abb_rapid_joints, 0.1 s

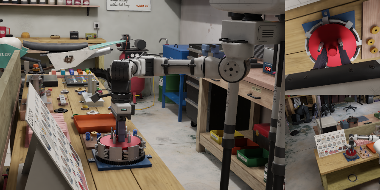R joints 51 86 -85 108 87 -96 -111, 720 28 82, 1 0 -100, -20 -98 0, 34. Torso joints 670. Base. Camera 1221 1221 511, -43 -88 -22, -90 43 2
MoveAbsJ [50.6,85.9,-84.9,108.2,87.4,-95.8,-111.4], vmax, fine, tool0;
g_MoveTo 33.8;
Set_torso [670.5];
Set_base [0.0,0.0,0.0];

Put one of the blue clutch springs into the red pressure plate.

MoveAbsJ [50.5,86.3,-84.2,108.3,88.1,-96.3,-111.2], vmax, fine, tool0;
g_MoveTo 38.8;
Set_base [-0.2,-0.1,0.0];
